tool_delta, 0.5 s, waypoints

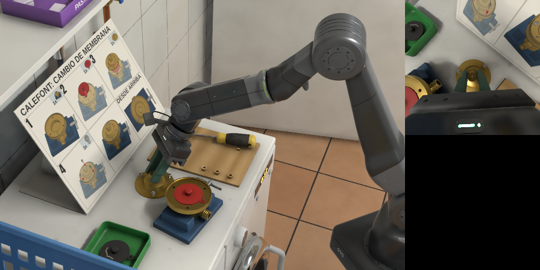R -104 1114 1127, -46 86 -20, -39 0 92, 23. Camera 1152, 1 66 75, 100 -1 0

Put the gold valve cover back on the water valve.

R543492420500500500477
